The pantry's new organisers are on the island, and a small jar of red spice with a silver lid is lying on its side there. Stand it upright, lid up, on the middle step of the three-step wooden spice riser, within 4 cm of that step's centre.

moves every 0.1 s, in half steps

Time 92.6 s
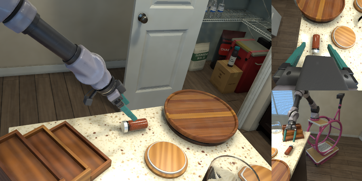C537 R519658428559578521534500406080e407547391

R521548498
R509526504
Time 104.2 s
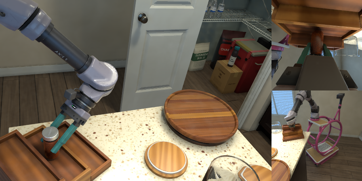C537 R456655377448563442574500433042e412556404

R496520502
R498512501
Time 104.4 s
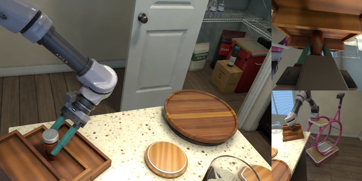C537 R456657377448563442575500433042e413557404

R498504501
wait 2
R498502501500500500522
hold
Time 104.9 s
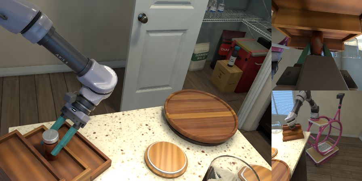C537 R456657377448562442574500433042e413557404

hold
hold
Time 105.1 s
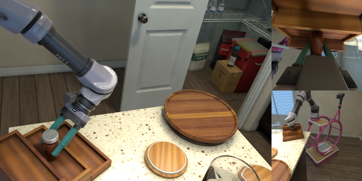C537 R456657377448562442574500433062e413558404

hold
hold
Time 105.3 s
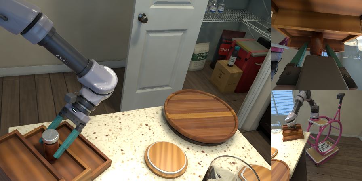C537 R456657377448562442574500433064e413558404

R502490504
R507476510
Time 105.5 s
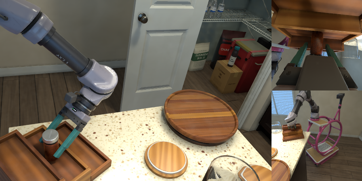C537 R457656377448563442574500433064e413558404

R515456519500500500506
R522436529
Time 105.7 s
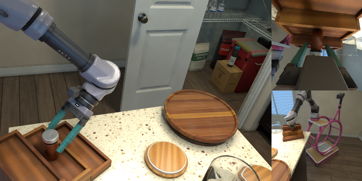C537 R459652379448562442574500433064e413557405

R529424537500500500516
R530420538
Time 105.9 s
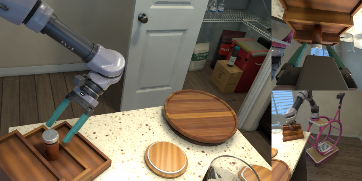C537 R462644383448563442574500433080e412556407

R526430531
R520446525
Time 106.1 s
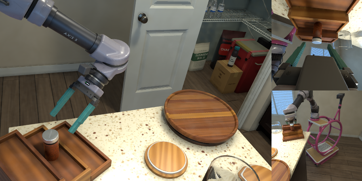C537 R465637387448563442574500433080e411556410

R510468515
R504484507
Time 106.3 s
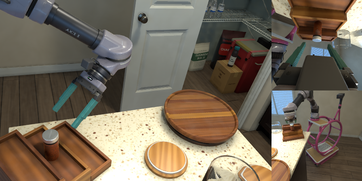C537 R466634388448563442574500433080e411556411

hold
hold
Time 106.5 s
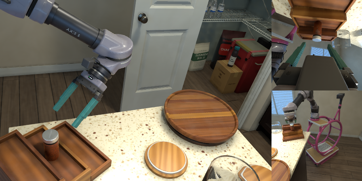C537 R466634388448563442574500433080e411556412

hold
hold
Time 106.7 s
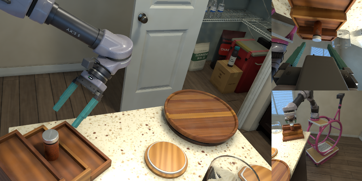C537 R466634388448562442574500433080e411556412

hold
hold
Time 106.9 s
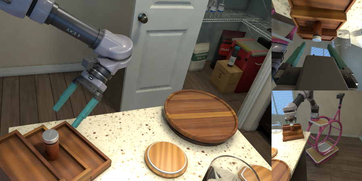C537 R466634388448562442574500433080e411556412

hold
hold
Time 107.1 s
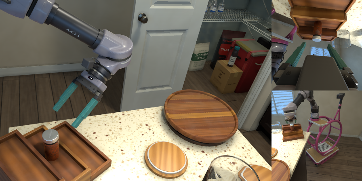C537 R466634388448562442574500433080e411556412

done
